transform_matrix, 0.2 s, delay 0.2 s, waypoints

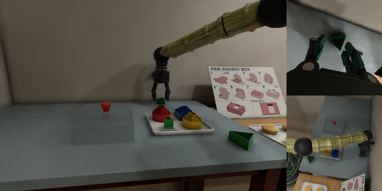R 947 -338 43, 0 -1 -100, -30 -95 1, 60. Camera 234 107 233, 88 -42 -21, -42 -91 1
matrix: 0.954 -0.299 -0.002 0.947 -0.299 -0.954 -0.014 -0.338 0.002 0.014 -1.000 0.043; gripper: 0.060

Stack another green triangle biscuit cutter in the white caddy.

matrix: 0.951 -0.308 -0.005 0.947 -0.308 -0.951 -0.008 -0.338 -0.003 0.009 -1.000 0.035
